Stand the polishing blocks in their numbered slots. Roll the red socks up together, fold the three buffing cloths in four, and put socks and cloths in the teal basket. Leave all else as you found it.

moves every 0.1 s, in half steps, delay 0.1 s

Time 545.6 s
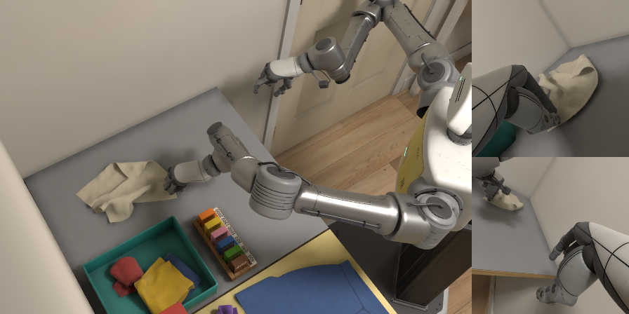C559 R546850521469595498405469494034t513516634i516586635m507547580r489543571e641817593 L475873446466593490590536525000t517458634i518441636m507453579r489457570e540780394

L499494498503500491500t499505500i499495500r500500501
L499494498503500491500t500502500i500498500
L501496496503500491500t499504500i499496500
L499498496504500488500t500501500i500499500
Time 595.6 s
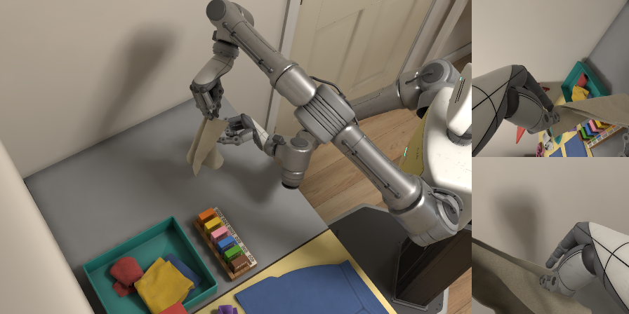C559 R507831467404521484483500599005t516535634i517566635m506547580r490544571e595870509 L503789455524584451579512560000t518455633i518442634m507451567r489454560e564745425

R502498499t500509498i501490498m501500497r500500497 Lt501487495
Rt500501500i500499500m501500500r499500500 Lt501487495
Rt500502500i500499500 Lt501487495
Rt500507498i501494498m500500499r500500499 Lt501487495
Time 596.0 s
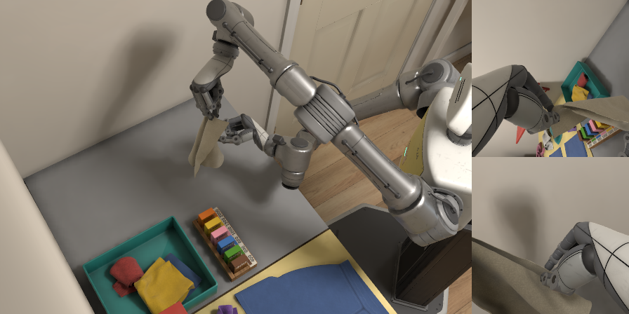C559 R507831467404521484483500599000t517540633i517561634m507547578r489543570e595870509 L503789455524584451579512560000t518455633i518442634m507451567r489454560e564745425

Rt501513495i502487495m500500496r501500497 Lt501487495
Rt500508497i501492497 Lt501487495
Rt500504499i501497499m500500497r500500497 Lt501487495
Rt499503500i500498500m500500497r500500497 Lt501487495
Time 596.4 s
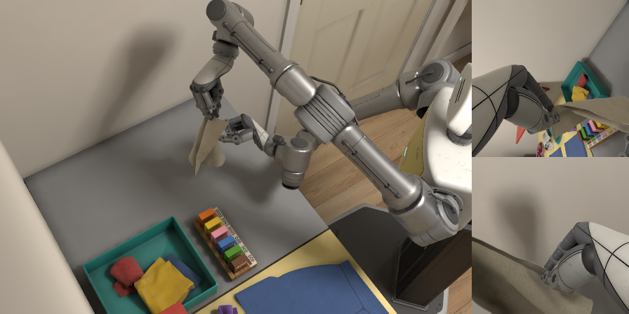C559 R507831467404521484483500599000t517543632i518558633m507547576r490543568e595870509 L503789455524584451579512560000t518455633i518442634m507451567r489454560e564745425

Rt499502500i500499500m500500497r500500497 Lt501487495
Rt500501500i500499500m500500497r500501497 Lt501487495
Rm500500497 Lt501487495
Rt500499500i500501500m500500499 Lt501487495
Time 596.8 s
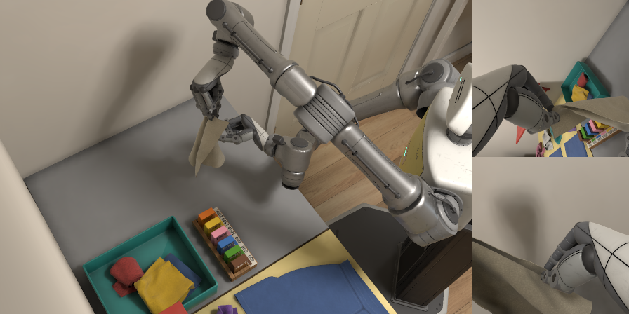C559 R507831467404521484483500599000t517542633i518559634m507548573r489544565e595870509 L503789455524584451579512560000t518455633i518442634m507451567r489454560e564745425

Ri500501501m500500502r500500501 Lt501487495
Rt500498501i500502501m500500503r500500503 Lt501487495
Rm500500503 Lt501487495
Rm500500503r500500503 Lt501487495
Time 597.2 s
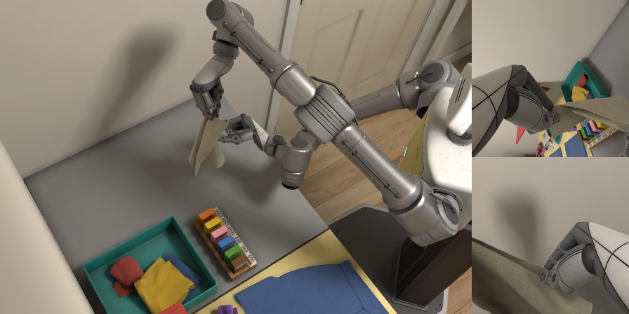C559 R507831467404521484483500599000t517541634i518561635m507548574r489544566e595870509 L503789455524584451579512560000t518455633i518442634m507451567r489454560e564745425

Lt501487495
Rm499500502r500499502 Lt501487495
Lt501487495
Rm500500502r500500501 Lt501487495
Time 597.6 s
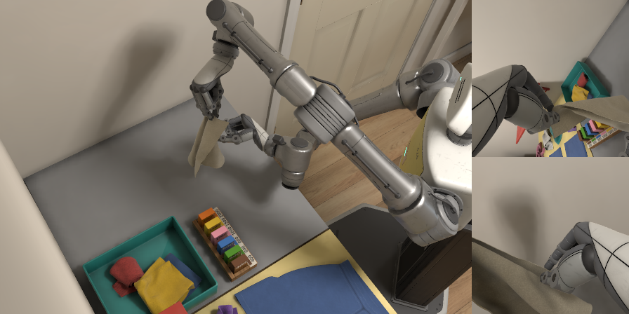C559 R507831467404521484483500599000t517540634i518561635m507547577r489544568e595870509 L503789455524584451579512560000t518455633i518442634m507451567r489454560e564745425

R502496499500498500500r500500501 Lt501487495
R503490501t499498500i499502500m500500502r500500502 Lt501487495
R503486501t499496500i499504500m500500502 Lt501487495
R500482500498500501500t499494500i499506500r500500502 Lt501487495
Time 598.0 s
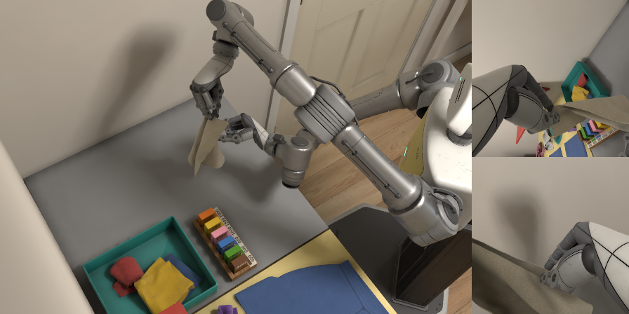C559 R507830467404521483483500598000t517539634i517562635m507547579r489544570e595870510 L503789455524584451579512560000t518455633i518442634m507451567r489454560e564745425

R499482498e490488501 Lt501487495
R499480498 Lt501487495
R500482500 Lt501487495
R499486498 Lt501487495
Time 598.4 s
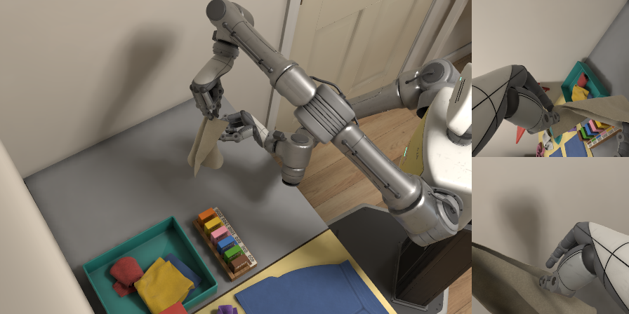C559 R506826467404521483483501598007t516534634i517567635m507548580r489544571e593868509 L503789455524584451579512560000t518455633i518442634m507451567r489454560e564745425

Lt501487495
R502502499 Lt501487495
R503508501 Lt501487495
R503514501 Lt501487495
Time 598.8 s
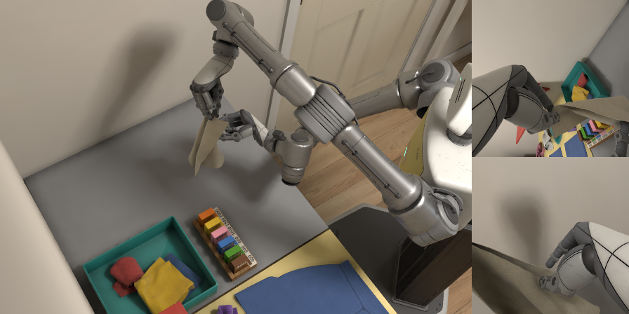C559 R506826467404521483483501598008t516534634i517567635m507548580r489544571e592867509 L503789455524584451579512560000t518455633i518442634m507451567r489454560e564745425

R503514501 Lt501487495
R503514501 Lt501487495
R503510501 Lt501487495
Lt501487495
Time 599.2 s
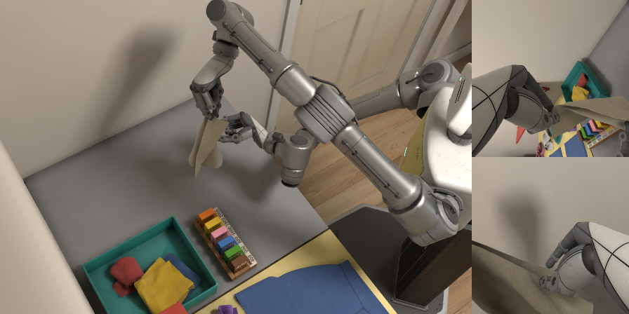C559 R506828467404521483483501598008t516534634i517567635m507548580r489544571e594869509 L503789455524584451579512560000t518455633i518442634m507451567r489454560e564745425

Lt501487495
Lt501487495
Lt501487495
Lt501487495
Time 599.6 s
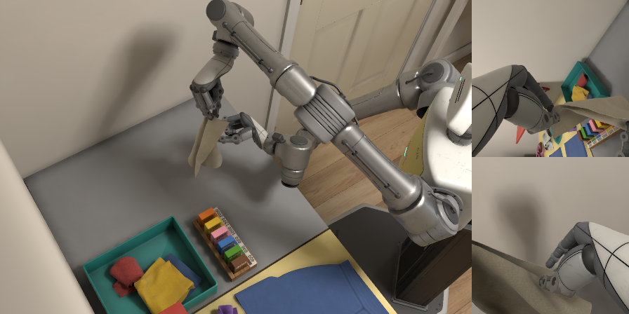C559 R506829467404521483483501598008t516534634i517567635m507548580r489544571e594870509 L503789455524584451579512560000t518455633i518442634m507451567r489454560e564745425

Lt501487495
Lt501487495
Lt501487495
Lt501487495
Lt501487495
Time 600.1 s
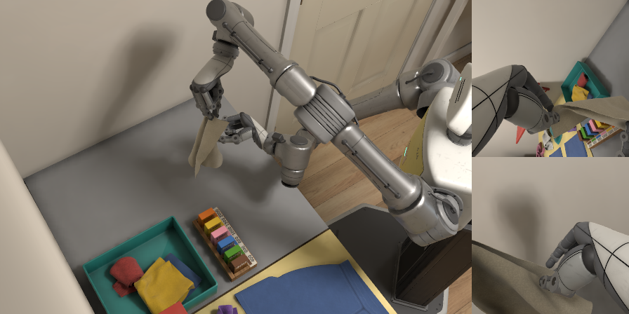C559 R506829467404521483483501598008t516534634i517567635m507548580r489544571e594870509 L503789455524584451579512560000t518455633i518442634m507451567r489454560e564745425

Lt501487495
R506500498i500501500 Lt501487495
R514500497501502502500t500505499i500496499r500500499 Lt501487495
R524502496t500501500i500501500r500499500 Lt501487495
R532502495501504504500t500502500i500499500r500499500e507508502 Lt501487495
R536504494499504504500t500506499i501495499m500500498r500500498e508508499 Lt501487495
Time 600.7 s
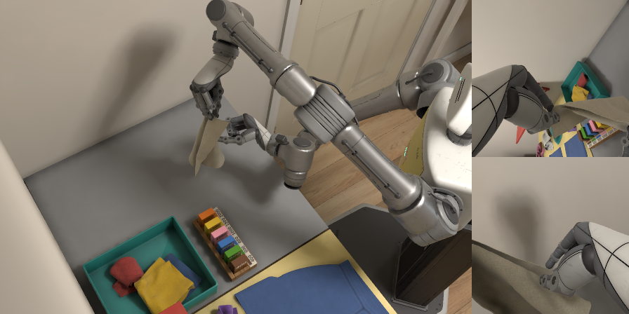C559 R509830467403520484483500599005t516536634i517566635m507548580r489543571e595871509 L503789455524584451579512560000t518455633i518442634m507451567r489454560e564745425

R537506490499504504500t500501501i500499501m500499500r500501500e509512497 Lt501487495
R533510485501504502500t500503501i500498501 Lt501487495
R527514478501502502500t500502501i500498501m500500501 Lt501487495
R519516475t501505500i500495500 Lt501487495
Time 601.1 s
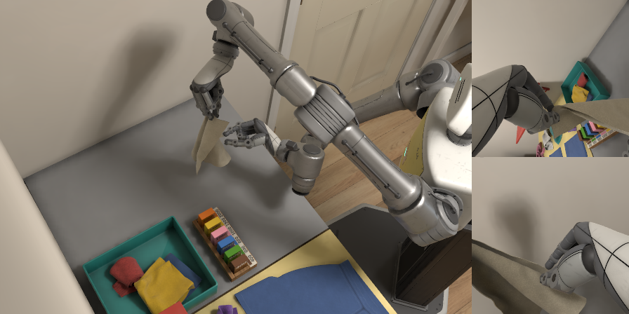C559 R516831464402518487486499599000t517539635i517564636m507547580r489544571e597873508 L503789455524584451579512560000t518455633i518442634m507451567r489454560e564746425

R514518472t501506500i500494500 Lt501487495
R504516473t501505500i501494500 Lt501487495
R489512479t500503499i500496499 Lt501487495
R473508484t501510496i502489496m500500498r500500498 Lt501487495
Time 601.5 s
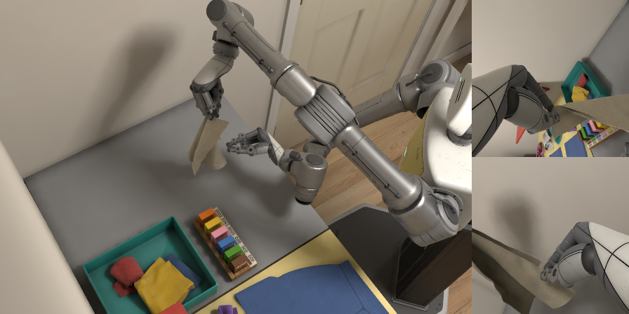C559 R517835459402517487487500599000t517544635i518558636m507547580r489544571e599875504 L503789455524584451579512560000t518455633i518442634m507451567r489454560e564745425

R467504490t501512496i502488496m500500496r500500497e486486496 Lt501487495
R466502494t500503500i500499500r500500497e485484499 Lt501487495
R466500494t502517495i502488495m500500497r500500497e486484496 Lt501487495
R466500494t503523492i504482492m500500497r500500497 Lt501487495
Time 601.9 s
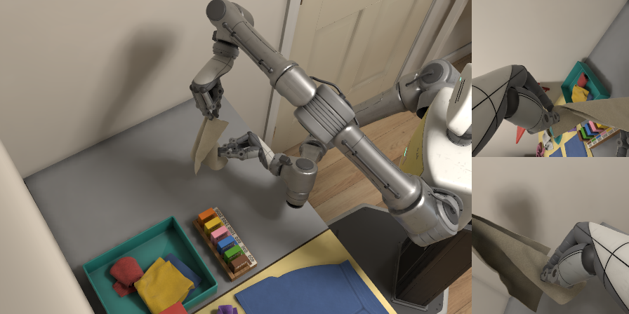C559 R510836457402517487487500599000t517543635i518555636m507547576r489544568e597873502 L503789455524584451579512560000t518455633i518442634m507451567r489454560e564745425

R466500494t503522492i504481492m500500497r500500497e483482499 Lt501487495
R467498496t502521492m500500497r500500497e478476503 Lt501487495
R466496499t502521492m500500497r500501497e480476503 Lt501487495
R466494499t502520493m500500497r500501497 Lt501487495
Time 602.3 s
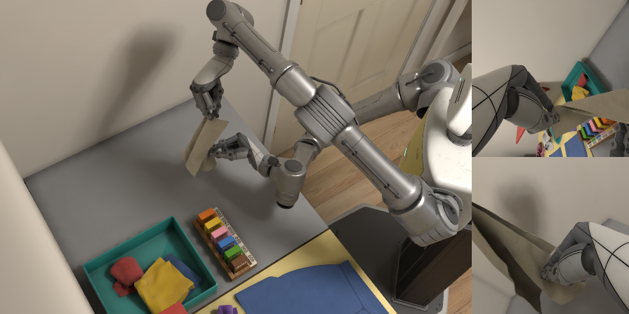C559 R502837456402517487487500599000t518546635i518556636m507547572r489544564e593869502 L503789455524584451579512560000t518455633i518442634m507451567r489454560e564745425

R465494497t502520493m500500497e482478498 Lt501487495
R465494497t502520492m500501497r500501498e479474501 Lt501487495
R466492499t502520492e478474499 Lt501487495
R468490498t502520492r500501499e484476495 Lt501487495
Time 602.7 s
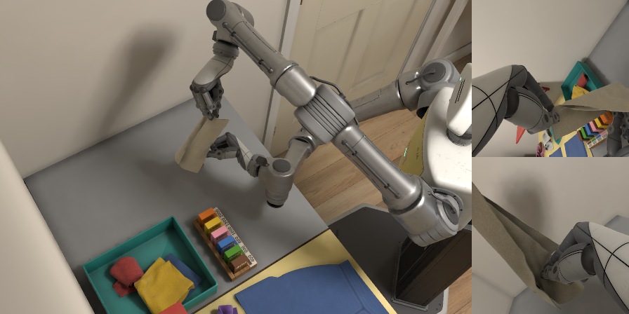C559 R495836456402517487487500599000t518547635i518557636m507548568r489545561e589864501 L503789455524584451579512560000t518455633i518442634m507451567r489454560e564745425

R468488498t502520492e482474496 Lt501487495
R468486498t502520492e478468499 Lt501487495
R468486500t502520492e480472498 Lt501487495
R472486499t502520492e484474495 Lt501487495
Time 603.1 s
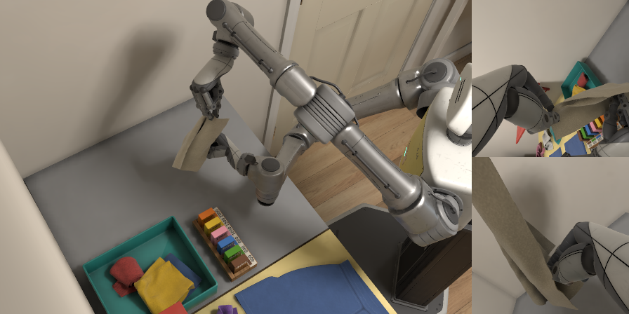C559 R487834455402517487487500599000t518547635i518557636m507548568r489546561e586859501 L503789455524584451579512560000t518455633i518442634m507451567r489454560e564745425

R478490499t502520492e487478498 Lt501487495
R487492500t502520492e488482502 Lt501487495
R496496501t502520492e492490503 Lt501487495
Rt502520492 Lt501487495
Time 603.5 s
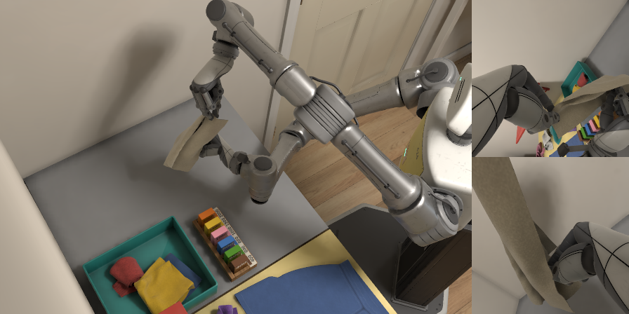C559 R483832455402517487486500599000t518547635i518557636m507548568r489546561e583854501 L503789455524584451579512560000t518455633i518442634m507451567r489454560e564745425

Rt502520492 Lt501487495
Rt502520492 Lt501487495
Rt502520492 Lt501487495
Rt502520492 Lt501487495
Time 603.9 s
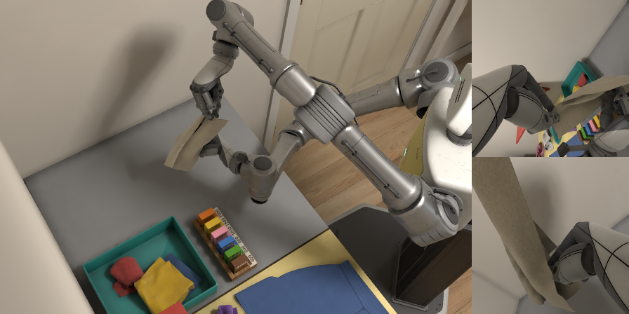C559 R483832455402517487486500599000t518547635i518557636m507548568r489546561e582854501 L503789455524584451579512560000t518455633i518442634m507451567r489454560e564745425

Rt502520492 Lt501487495
Rt502520492 Lt501487495
R503498501t502520492 Lt501487495
Rt502520492 Lt501487495
Rt502520492 Lt501487495
Rt502520492 Lt501487495
Rt502520492 Lt501487495
Rt502520492 Lt501487495
R503496501t502520492 Lt501487495
R496492501503498503500t502520492 Lt501487495
R489488499506494506500t502520492 Lt501487495
R478482497508490510500t502520492 Lt501487495
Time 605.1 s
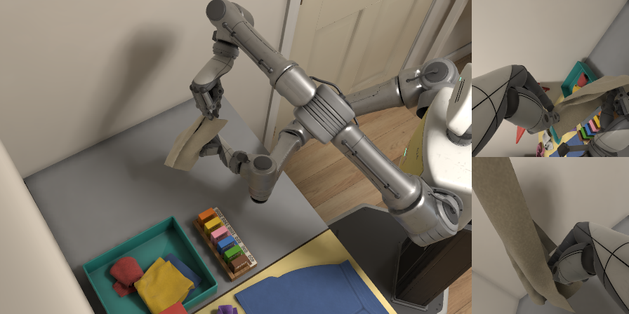C559 R483832455402517486486499599000t518547635i518557636m507548568r489546561e582854501 L503789455524584451579512560000t518455633i518442634m507451567r489454560e564745425

R473478494510486511500t502520492 Lt501487495
R469474496511484513500t502520492 Lt501487495
R470472498513484515500t502520492 Lt501487495
R472472497512486517500t502520492 Lt501487495
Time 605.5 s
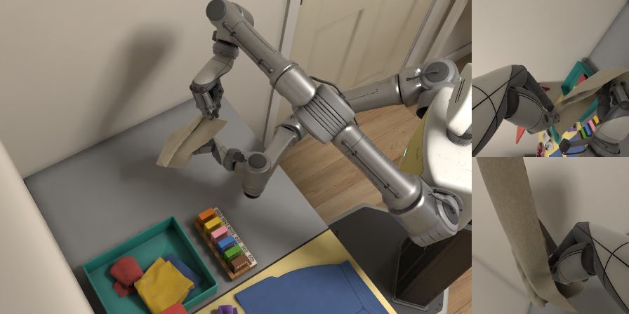C559 R478829454403512480479492598000t518547635i518557636m507548568r489546561e581851504 L503789455524584451579512560000t518455633i518442634m507451567r489454560e564745425

R472472499512488517500t502520492 Lt501487495
R473468501510488518500t502520492 Lt501487495
R473468501511488520500t502520492 Lt501487495
R475466502511490520500t502520492e497496499 Lt501487495
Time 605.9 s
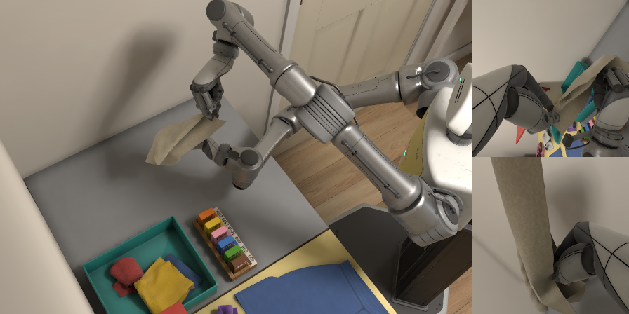C559 R470822453404501471471480594000t518547635i518557636m507548568r489546561e578846508 L503789455524584451579512560000t518455633i518442634m507451567r489454560e564745425

R477466501511490520500t502520492e508520478 Lt501487495
R478466499508490518500t502520492e518538458 Lt501487495
R481464500506492519500t502520492e524548435 Lt501487495
R487470500506494517500t502520492e528548421 Lt501487495
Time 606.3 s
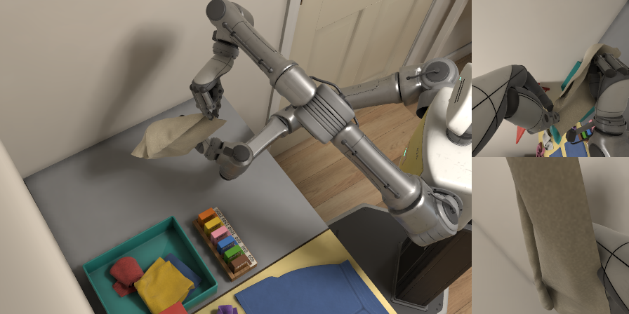C559 R465814453407491464468469590000t518547635i518557636m507548568r489546561e580849505 L503789455524584451579512560000t518455633i518442634m507451567r489454560e564745425

R492486501504496511500t502520492e530542420 Lt501487495
R496494501502498506500t502520492e526528432 Lt501487495
Rt502520492e519518449 Lt501487495
R503498503t502520492e509506472 Lt501487495
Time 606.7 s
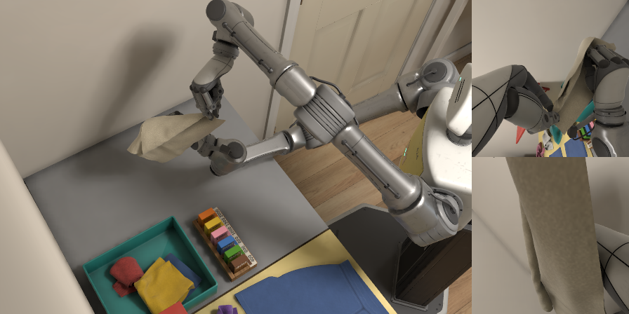C559 R462810453409486461468463587000t518547635i518557636m507548568r489546561e585857489 L503789455524584451579512560000t518455633i518442634m507451567r489454560e564745425

Rt502520492e503500491 Lt501487495
Rt502520492 Lt501487495
R503498501t502520492 Lt501487495
Rt502520492 Lt501487495
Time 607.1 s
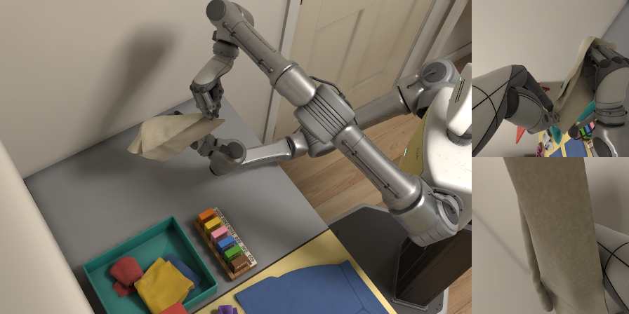C559 R462810453409485461468463587000t518547635i518557636m507548568r489546561e587859485 L503789455524584451579512560000t518455633i518442634m507451567r489454560e564745425

Rt502520492 Lt501487495
Rt502520492 Lt501487495
Rt502520492 Lt501487495
Rt502520492 Lt501487495
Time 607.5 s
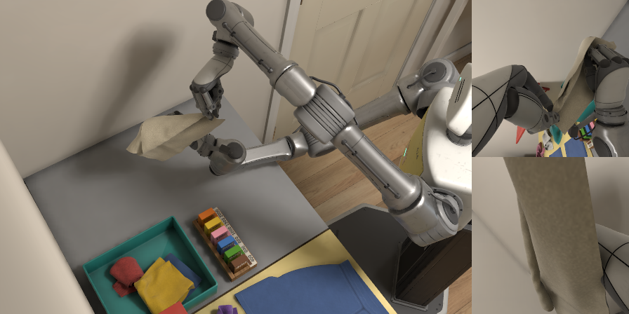C559 R462810453409485461468463588000t518547635i518557636m507548568r489546561e587859485 L503789455524584451579512560000t518455633i518442634m507451567r489454560e564745425

Rt502520492 Lt501487495
Rt502520492 Lt501487495
Rt502520492 Lt501487495
Rt502520492 Lt501487495
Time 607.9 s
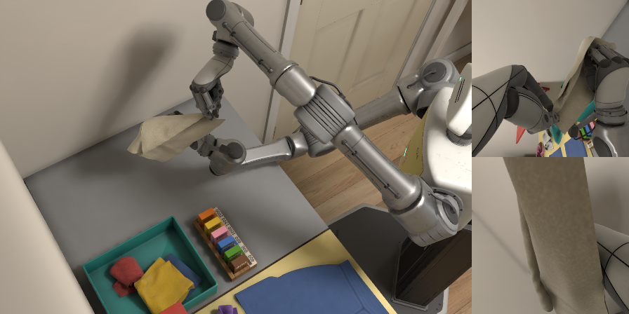C559 R462810453409485461468463588000t518547635i518557636m507548568r489546561e587859485 L503789455524584451579512560000t518455633i518442634m507451567r489454560e564745425

Rt502520492 Lt501487495
Rt502520492 Lt501487495
R503498508502500499500t502520492 L502500499t501487495
R503498516502498499500t502520492 L499500498501504502500t501487495
R503500528501498497500t502520492e499506528 L494502496503508503500t501487495
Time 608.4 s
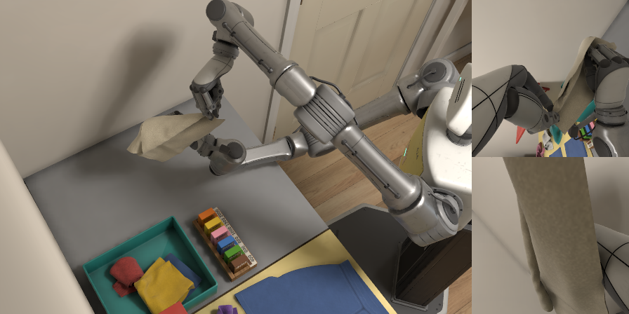C559 R462810454409485461468463587000t518547635i518557636m507548568r489546561e587859486 L503789455524584451579512560000t518455633i518442634m507451567r489454560e564745425

R503500539503498495500t502520492e497506541 L492504494504510505500t501487495
R501502548504498494500t502520492e498506549 L489504493504512505500t501487495
R502502550503498495500t502520492e498504551 L487504494504514505500t501487495
R504502549502498493500t502520492e499502553 L487504494504512505500t501487495
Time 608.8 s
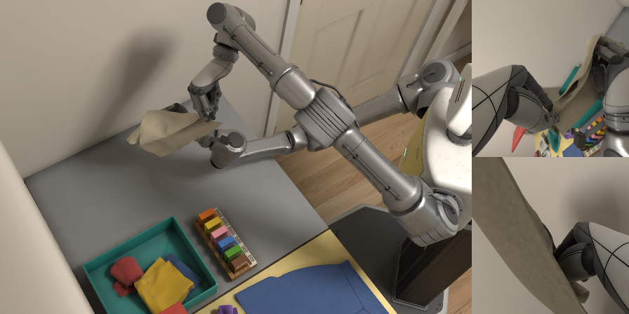C559 R462811461409489459466462586000t518547635i518557636m507548568r489546561e587861493 L501791454519585451583513555000t518455633i518442634m507451567r489454560e564743421

R504502549502498493500t502520492e498500556 L489506493504512505500t501487495
R504502549504498494500t502520492e498500558 L489506493506514504500t501487495
R503506547504498494500t502520492e503502552 L489508491506514506500t501486495
R508508544502498493500t502520492e506506538 L484512491507516508500t501486495
